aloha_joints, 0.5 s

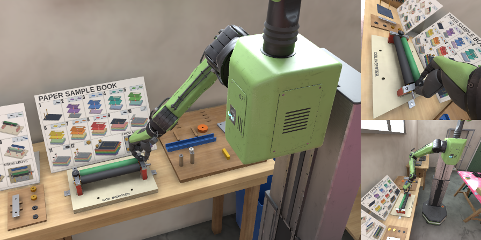R joints -45 56 107 -47 90, 259 -470 93, -2 0 -100, 72 -70 -2, 7, tips 16 32 124, 16 64 125, 7 44 73, -10 40 65. Torso joints 899. Base. Camera 456 631 1052, -25 -77 -58, -95 31 -1
[-0.780, 0.978, 1.860, -0.820, 1.567, 0.07, 0.016, 0.032, 0.124, 0.016, 0.064, 0.125, 0.007, 0.044, 0.073, -0.010, 0.040, 0.065, 0.899, 0.000, 0.000, 0.000]

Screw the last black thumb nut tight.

[-0.713, 0.906, 1.884, -1.019, 1.723, 0.00, 0.020, 0.070, 0.104, 0.023, 0.026, 0.104, 0.007, 0.044, 0.067, -0.010, 0.040, 0.059, 0.899, 0.000, 0.000, 0.000]
